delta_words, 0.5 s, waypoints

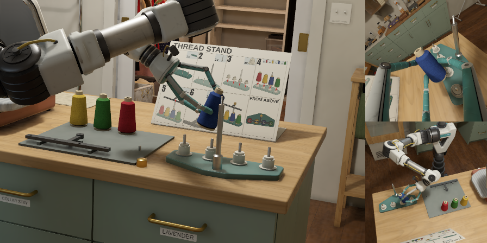R 103 363 1605, 81 55 -20, -58 75 -30, 53, tips 0 -29 198, 34 21 200, -25 15 199. Base. Camera 1414, 1 25 97, 100 -6 0

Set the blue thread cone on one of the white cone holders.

R right 2 down 12 near 36 tipnear 4 cw 6 tipright 15 close 15t501504499i481489496m510502498 B500500500
